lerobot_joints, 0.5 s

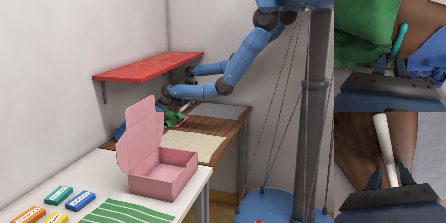R joints -7 40 41 0 -73 -89, 680 -148 25, 14 1 -99, -98 -10 -14, 47. L joints 4 25 63 -1 -61 2, 681 261 22, 45 5 -89, -10 99 0, 26. Torso joints 719. Base. Camera -294 1677 642, 50 -81 -31, -86 -51 -5
{"right_j1.pos": -6.5, "right_j2.pos": 40.5, "right_j3.pos": 40.8, "right_j4.pos": -0.1, "right_j5.pos": -72.9, "right_j6.pos": -89.1, "right_grip.pos": 50, "left_j1.pos": 4.0, "left_j2.pos": 24.7, "left_j3.pos": 63.4, "left_j4.pos": -0.9, "left_j5.pos": -61.0, "left_j6.pos": 2.0, "left_grip.pos": 28, "t1.pos": 719.1, "forward.pos": 0.0, "left.pos": 0.0, "turn_left.pos": 0.0}

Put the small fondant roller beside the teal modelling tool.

{"right_j1.pos": -6.5, "right_j2.pos": 41.1, "right_j3.pos": 39.0, "right_j4.pos": -0.1, "right_j5.pos": -72.1, "right_j6.pos": -89.5, "right_grip.pos": 44, "left_j1.pos": 4.0, "left_j2.pos": 31.5, "left_j3.pos": 53.8, "left_j4.pos": -1.0, "left_j5.pos": -64.8, "left_j6.pos": 2.4, "left_grip.pos": 28, "t1.pos": 719.1, "forward.pos": 0.0, "left.pos": 0.0, "turn_left.pos": 0.0}
